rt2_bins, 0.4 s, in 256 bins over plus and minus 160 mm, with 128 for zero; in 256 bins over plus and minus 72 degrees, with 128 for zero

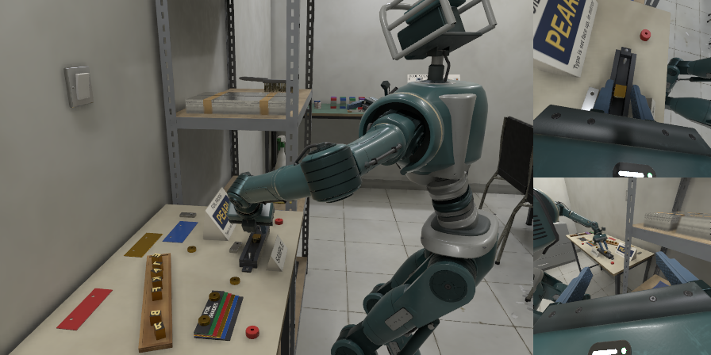R 331 -311 286, 30 95 -7, 93 -28 26, 110. L 381 309 55, 26 -61 -75, -92 -40 0, 31. Base. Camera -199 1143 534, 52 -79 -31, -84 -55 -1

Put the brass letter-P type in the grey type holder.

0 128 128 128 128 128 128 0 127 132 125 115 122 129 184 128 128 128
